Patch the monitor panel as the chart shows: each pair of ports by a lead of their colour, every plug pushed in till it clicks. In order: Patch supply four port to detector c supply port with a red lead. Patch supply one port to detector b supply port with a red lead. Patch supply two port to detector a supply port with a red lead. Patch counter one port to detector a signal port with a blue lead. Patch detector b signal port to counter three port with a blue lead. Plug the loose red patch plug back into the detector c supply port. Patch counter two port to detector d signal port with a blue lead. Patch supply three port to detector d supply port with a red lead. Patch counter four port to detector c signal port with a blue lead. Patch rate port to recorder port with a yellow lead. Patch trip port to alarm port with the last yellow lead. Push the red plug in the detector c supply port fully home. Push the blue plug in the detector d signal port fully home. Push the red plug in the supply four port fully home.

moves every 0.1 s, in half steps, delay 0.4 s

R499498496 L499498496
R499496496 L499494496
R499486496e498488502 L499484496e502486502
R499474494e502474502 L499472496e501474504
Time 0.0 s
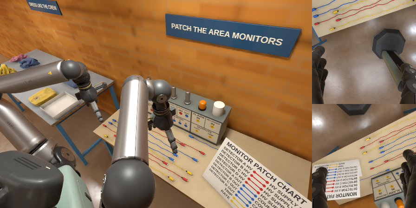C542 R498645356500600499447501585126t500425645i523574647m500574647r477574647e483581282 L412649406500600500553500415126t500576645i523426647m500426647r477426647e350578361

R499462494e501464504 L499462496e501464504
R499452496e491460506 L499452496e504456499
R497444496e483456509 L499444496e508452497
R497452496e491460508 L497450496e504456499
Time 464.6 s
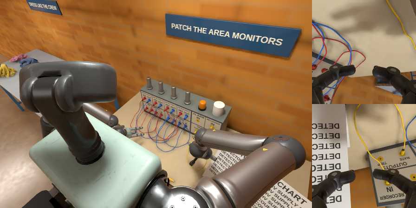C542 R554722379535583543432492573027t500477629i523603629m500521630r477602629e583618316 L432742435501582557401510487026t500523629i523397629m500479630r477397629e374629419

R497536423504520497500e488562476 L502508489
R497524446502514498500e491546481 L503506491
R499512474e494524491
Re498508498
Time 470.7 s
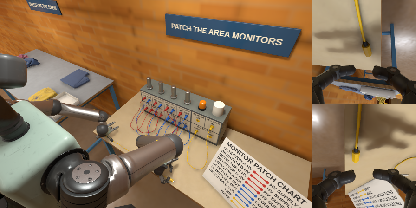C542 R502758368557581490533488594027t500477629i523603629m500521630r477602629e504648347 L380758454471581551423512437026t500523629i523397629m500479630r477397629e337659428

R498522498502498500500 L502522498500502502500
R500518498 L500516498
R499512496 L500512498
R502506498
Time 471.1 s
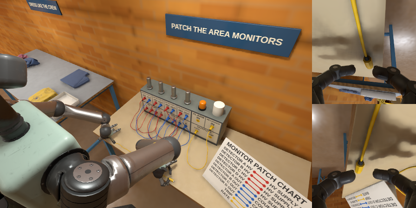C542 R501764367558581493528488595027t500477629i523603629m500521630r477602629e501652346 L383764454470582549423509437026t500523629i523397629m500479630r477397629e341662428

R500504498 L502502498
Lt500501500
Rt500499502
Rt500500502m500499500 Lt500499500m500501500
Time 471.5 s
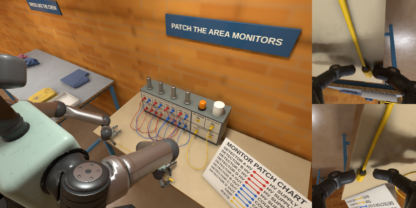C542 R500767367559581494528487595026t500478628i523603629m500521630r477602629e500654346 L383768454469581550422509437026t500522629i523397629m500479630r477397629e343663427

R498504500t500504501m500495500 L501504496t500496501m500505500
R498506500 L503504493
Rm500495500 Lt500496501m500505500
R498506502m500495500 Lt500497501i500501501m500505500
Rt500502501m500495500 L504506497t500497500m500505500
Rt500502501m500495500 L504506497500498498500t500497500m500505500
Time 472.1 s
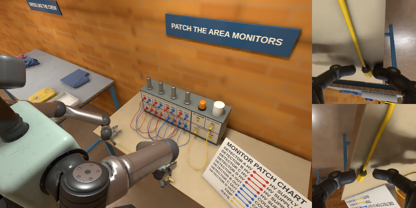C542 R500768367558581494527488595024t500479628i523603629m500520630r477602629e500654346 L383768454469581549422508438024t500522628i523397628m500480630r477397629e343663427

Rt500503501m500495500 Lt500496500m500505500
Rt500503501m500495500 Lt500499501m500502500
Rt500500501m500499499 Lt500499500i500502502m500502498r500501501
Rt500501500i500498501m500496497r500498502 Lt500498499i500504504m500505496r500505505
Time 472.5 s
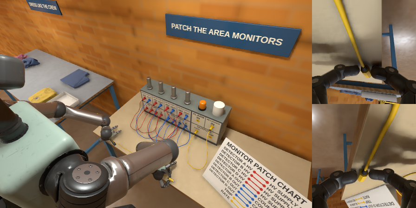C542 R500768367558581493527488595016t500481628i523603629m500514630r477602629e500654346 L383768454469581549422508438015t500519628i523396628m500486630r477397629e343663427

Rt500503499i500495504m500494496r500494505 Lt500496498i500506505m500507495r500506505
Rt500504499i500494505m500494496r500494505 Lt500496499i500507506m500506497r500506505
Rt500505499i500494505m500494497r500494505 Lt500495499m500506498r500506505
Ri500494505m500495498r500494505 L502504498i500506505r500506505
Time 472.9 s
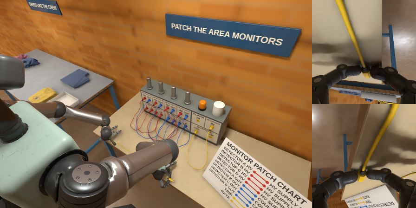C542 R500768367558581493527488595012t500481628i523603629m500511631r477602629e500654346 L383768454469582549423508437012t500519628i523397628m500489631r477397629e343663427

Rt500507498i500494505m500492497r500493505 Lt500493498i500506505m500508497r500507505
Rt500512495i500494505m500485492r500493505 Lt500488494m500516491r500503502
Rt500517491i500494505m500478485 Lt500483490i500506505m500522484r500502501
Rm500478484r500494503 Lr500503502
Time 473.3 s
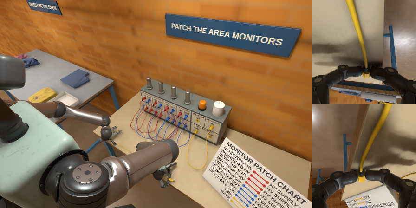C542 R500768367558581494527488595010t500481627i523598633m500509629r477597634e500654346 L383768454470582549423509437010t500519628i523398630m500491629r477404634e343663427

Rt500518490i500494504m500476483 Lt500481489i500506505m500523483r500505503
R500498500i500494504r500495502 L502496498r500506503
R500488502498498500500r500494503 L502488500500502502500
R498474502498490500500t500518489r500494503 L506474497500508502500i500506505m500524482r500504502
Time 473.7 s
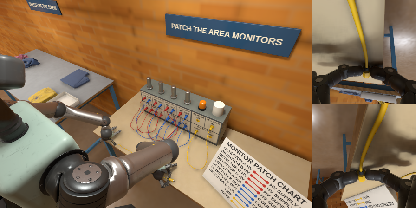C542 R500768367558581494527487595009t500482628i523596635m500509630r477589640e500654346 L383768454470582549423509437009t500518628i523399631m500491629r477409639e343663427

R493462507498482500500 L511460494500518502500i500506505m500525482r500505503
R485450517500470500500t500516490i500502499m500477483r500496502 L519450493500530500500t500485490i500507505m500521486r500506503e486468523
R477442530500458500500t500513492i500502499m500481488r500496502 L527442491500540500500t500489493i500507505m500516491r500506503e483456529
R466442551500452498500t500509494i500502499m500487492r500495502 L539434489500546500500t500490494m500513492r500503501e483450529
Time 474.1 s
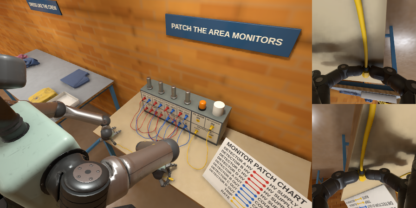C542 R500767368558581495527487595009t500483629i523590639m500509631r477583642e500654346 L384767454470582549422509438009t500517629i523402633m500491630r477416642e343663427

R459444566500452498500t500509495i500501499m500488493r500498501 L546432486500548502500i500504502r500502501
R450444574500450500500i500501499 L552432485500548502500t500489493i500501500m500516490r500501500
R449444578500450500500t500510494m500486492r500502499 L554430482500548502500t500487492m500518489
R448446576500450500500t500511493i500504498m500484490e493444530 L552430483500548502500t500485490i500503502m500520486
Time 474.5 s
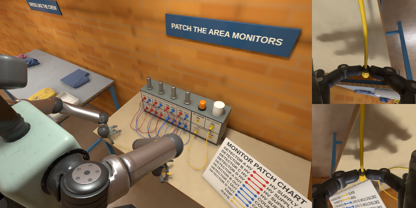C542 R497757372558581508505487599009t500483629i523586642m500509631r477577645e504647348 L388757453481582555411509455009t500517629i523410639m500491630r477421645e338656431

R448444576500450500500t500513492m500482488e495436529 L552428483500550500500t500487492i500506503m500518489
R452446571500454500500t500515490m500479485e506450513 L552430483500548500500t500485490i500505503m500520486e489436520
R454452565500458500500t500516489m500477483e514464500 L548436484500542502500t500484489i500502501m500523484r500499500e495448519
R468464548500468502500t500518488i500500499m500475481r500501500 L538450487500532502500t500482488i500502501m500525482
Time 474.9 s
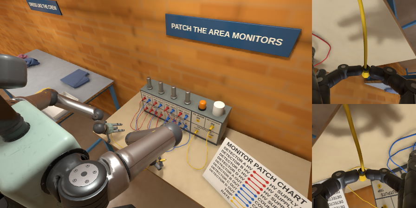C542 R487745389551581528469488594009t500483629i523584643m500509631r477576646e503637354 L399742450501581558401508490009t500517629i523413641m500491630r477423646e335646437

R481476532502478502500i500499500 L527466489500522500500
R488486514t500516489i500497502m500477483 L513482494500512500500t500485490m500521486r500501500
R494494503500496500500t500513491i500493504m500481488r500497501 Lt500489493i500503501m500516491r500503501
Rt500509494m500487492 Lt500491494m500512493
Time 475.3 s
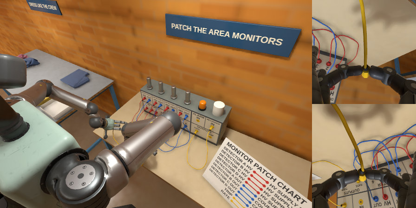C542 R475734405539581543438488578009t500483629i523588640m500509631r477577645e503626358 L410727447520581555403507525009t500517629i523418643m500490630r477423645e333633441

R501500496i500497501m500488493 Lr500501500
Ri500499500r500501500 Li500502501r500499500
Ri500499500
Ri500497501
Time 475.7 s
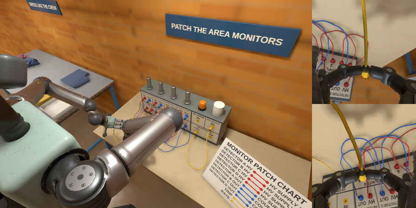C542 R473730410534581547431488571009t500483629i523585642m500510631r477578645e504623358 L414723446525581552407507535009t500517629i523420644m500490631r477424646e332630442

R499500494
hold
hold
hold
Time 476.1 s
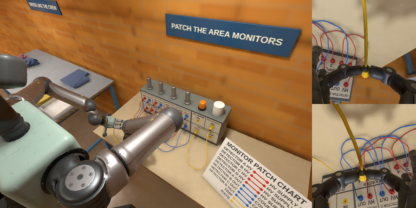C542 R473731410534581547430488571009t500483629i523581644m500510631r477577646e504623358 L414723446525582552407507535009t500517629i523423645m500490631r477423646e332630442

B501497500
B503488500
B506475500
B510462500
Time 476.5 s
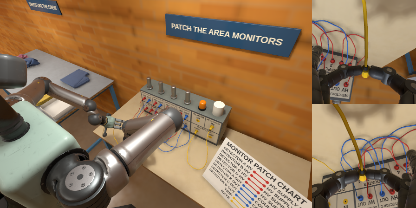C542 R473731410534581547430488571009t500483629i523578645m500510631r477577646e504623358 L414723446525582552407507535009t500517629i523423646m500490631r477423646e332630442

B513452500
B514445500
B515441500
B516441500
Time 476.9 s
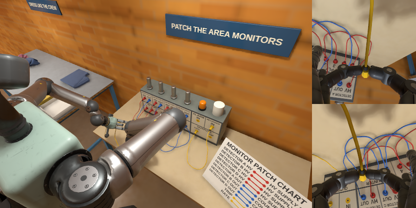C542 R478731407535581547430489571009t500483629i523578645m500510631r477577646e509623356 L420723444526581552407507535009t500517629i523423646m500490631r477423646e337630440

B515443500
B513450500
B510460500
B508470500
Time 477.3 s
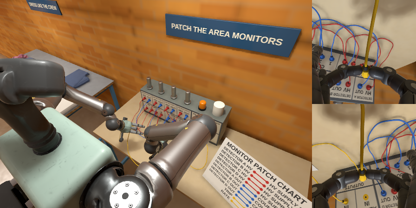C542 R504731398534581547431488571009t500483629i523578645m500510631r477577646e532623347 L445723434525582552407506535009t500517629i523423646m500490631r477423646e359631431

B505483500
hold
hold
hold
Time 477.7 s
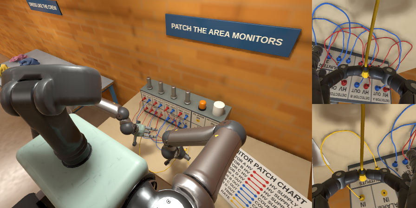C542 R523731390534581547430488571009t500483629i523578645m500510631r477577646e552623339 L465723426525582552406506535009t500517629i523423646m500490631r477423646e380630423

hold
Li500499499m500512494r500499499
hold
hold
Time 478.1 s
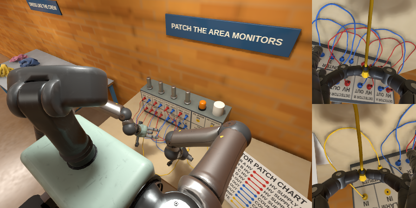C542 R525731390534581547430488571009t500483629i523578645m500510631r477577646e557623338 L466723426525582552407507535009t500517629i523423646m500490631r477423646e384630421

hold
hold
hold
hold
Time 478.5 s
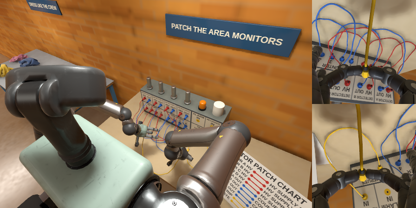C542 R525731389534581547431488571009t500483629i523578645m500510631r477577646e557623338 L467723425525581552407507535009t500517629i523423645m500490631r477423645e384630421

R512508508500498500500i500499500m500488494r500501499
R520518523502496502500e514510485
R531530537502492502500e524524474
R538538546502490502500t500510493m500487493e525532469
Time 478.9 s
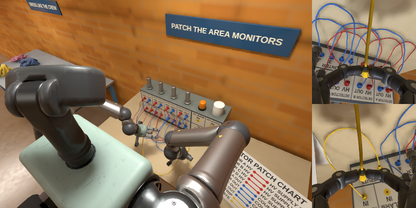C542 R525731390534581547430488571009t500483629i523578645m500510631r477577646e557623338 L466723426525582552407507535009t500517629i523422645m500490631r477422645e384630421

R543540551502490502500t500511492m500484491e519536470
R543538551502490502500t500513491m500482489e510532478
R545534547503490504500t500515489m500479486e507530481
R544528545505490503500t500516488m500477484e505524485
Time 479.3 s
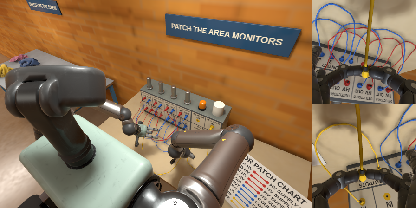C542 R530736396532581549428487568009t500484629i523577645m500510631r477578645e559626335 L466723426525582552407507535009t500517629i523422645m500490631r477422645e384630421

R546524543504490501500t500517487m500475482e502528486
R547524538502490502500e498526488
R548520532502492502500
R545518523502494502500
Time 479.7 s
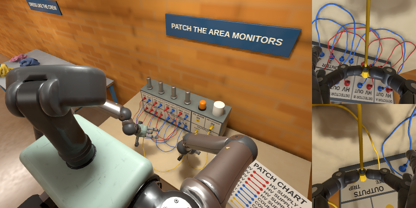C542 R539745407527581552424486563009t500484629i523577645m500510631r477578645e562633330 L466723426525582552407507535009t500517629i523422645m500490631r477422645e384630421

R541516513502494502500e499518492
R537516504t500516488m500476483r500499500e503524483
R538514497t500512491i500498501m500481488r500497501
R534512496t500510495i500497502m500483490r500496502
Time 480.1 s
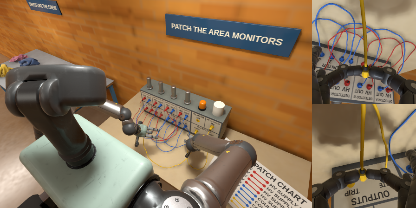C542 R549750416523581555420484558008t500484629i523577645m500510632r477578645e561637328 L466723426525582552407507535009t500517629i523422645m500490631r477422645e384630421

R533510494500498500500t500509496i500498501m500484491r500499501
R528510495i500500501r500501500
R516504497i500501500
R504500497
